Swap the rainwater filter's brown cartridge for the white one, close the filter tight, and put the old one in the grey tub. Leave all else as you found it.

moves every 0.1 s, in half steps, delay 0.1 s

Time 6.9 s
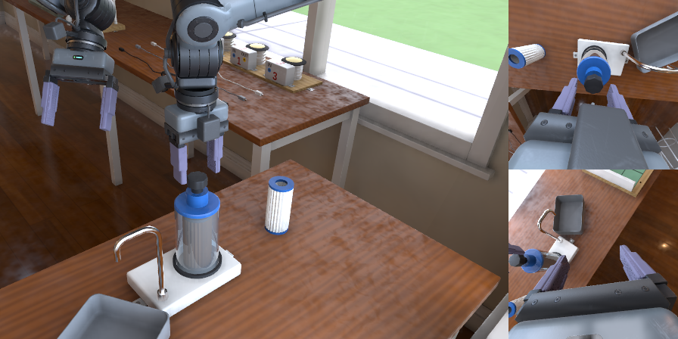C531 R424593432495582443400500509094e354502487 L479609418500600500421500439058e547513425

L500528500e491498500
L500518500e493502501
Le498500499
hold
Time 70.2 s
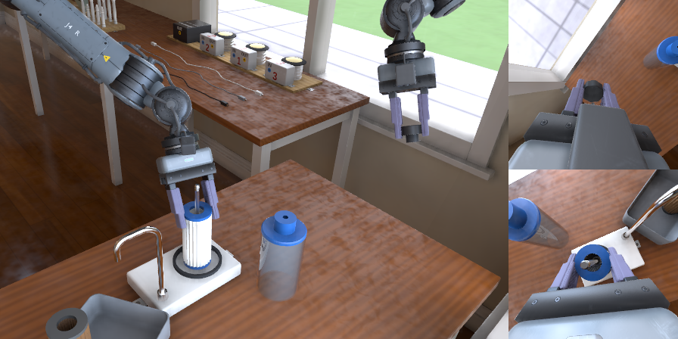C531 R480633416525585453412500452055e394538466 L575588430514585449410533529034e635485477

hold
R498502499500500500521
hold
hold
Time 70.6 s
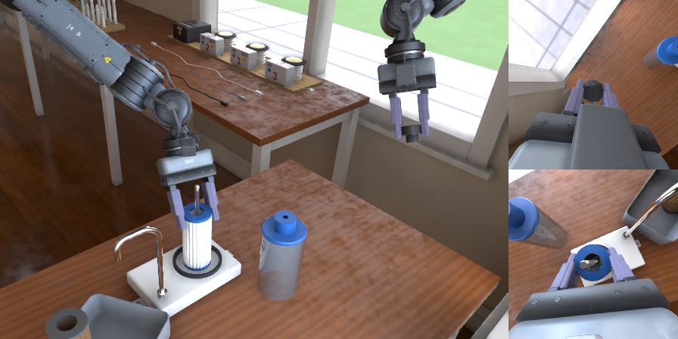C531 R480633416526585453412501452055e393538466 L575588430514585449410533529034e635485477

hold
hold
R500500500
hold
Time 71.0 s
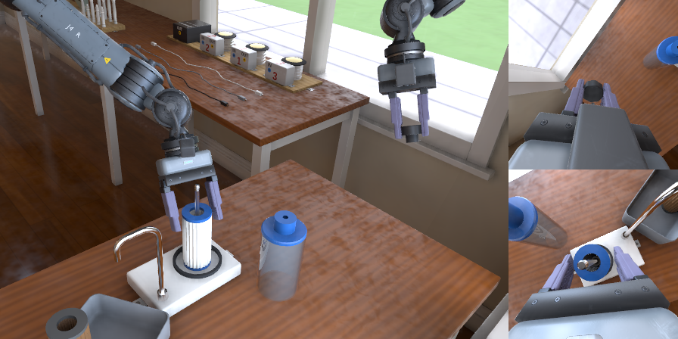C531 R480633416526585453412500452076e393538466 L575588430514585449410533529034e635485477

hold
R498490505
R493474515
R487458523
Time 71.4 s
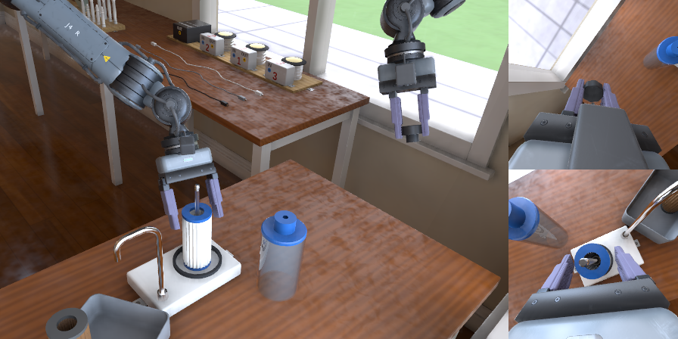C531 R479630418526585453412500452076e391537467 L575588430514585449410533529034e635485477

R484444530
R489434528500498500500
R503426521500494500500
R523428508498490499500
